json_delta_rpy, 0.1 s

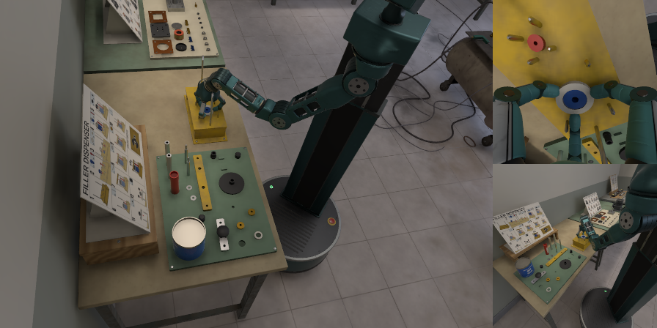R 140 -522 835, 0 -1 -100, 27 96 -1, 51, tips 0 -34 141, 29 17 138, -29 17 138. Base. Camera 1084 73 1974, -56 -22 -80, -51 85 13

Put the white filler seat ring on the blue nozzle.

{"arm": {"grip": 0.35, "index": {"index_x": 2.2, "index_y": 0.1, "index_z": 2.0}, "middle": {"middle_x": -2.0, "middle_y": 0.0, "middle_z": 2.0}}}
